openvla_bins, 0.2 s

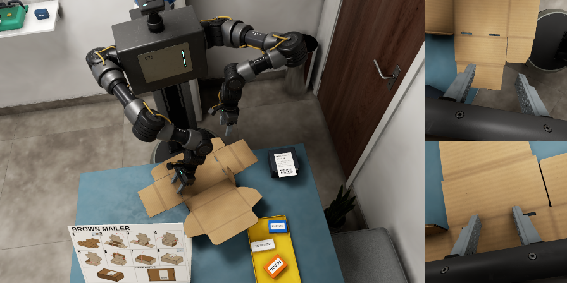R -163 202 1631, -43 68 60, -46 -73 51, 48. L 56 -60 1582, -9 67 74, -32 -72 62, 60. Base. Camera 1489, -7 -53 -84

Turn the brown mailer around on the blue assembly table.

127 128 129 128 133 136 93 105 135 150 128 125 122 139 128 128 128
